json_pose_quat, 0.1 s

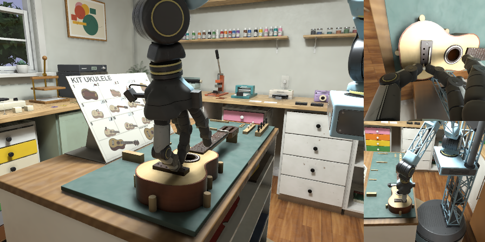R 447 458 111, 0 -22 -97, 1 -97 22, 3, tips 0 -16 175, 30 94 176, 0 11 177, -30 94 176. Base. Camera 197 908 307, 46 -86 -22, -88 -47 1
{"arm": {"position": [0.447, 0.458, 0.111], "rotation": [0.112, 0.994, 0.003, -0.002], "gripper": 0.003, "thumb": [0.000, -0.016, 0.175], "index": [0.030, 0.094, 0.176], "middle": [0.000, 0.011, 0.177], "ring": [-0.030, 0.094, 0.176]}, "base": [0.000, 0.000, 0.000]}

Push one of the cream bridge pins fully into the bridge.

{"arm": {"position": [0.446, 0.458, 0.109], "rotation": [0.125, 0.992, 0.003, -0.003], "gripper": 0.000, "thumb": [0.000, -0.010, 0.173], "middle": [0.000, 0.002, 0.173], "ring": [-0.030, 0.095, 0.176]}}
